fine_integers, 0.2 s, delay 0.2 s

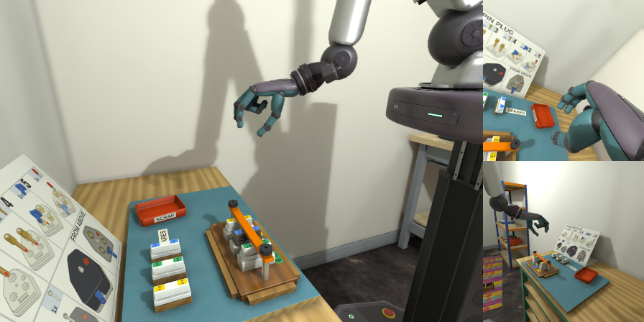R 494 -49 1056, 41 -6 -91, 90 -13 42, 36, tips 15 21 124, 24 72 125, 6 72 125, -10 40 66, -21 40 59. Camera 566 554 1180, -8 -94 -33, -100 8 -1
49370,-4911,105633,21115,18187,3991,3559,1505,2143,12402,2360,7167,12497,597,7237,12497,-1001,3985,6620,-2129,3954,5915

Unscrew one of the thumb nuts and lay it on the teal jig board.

50432,-4739,102222,22051,18449,3104,3575,1516,2115,12406,2359,7186,12501,594,7246,12495,-1006,3986,6556,-2102,3961,5909
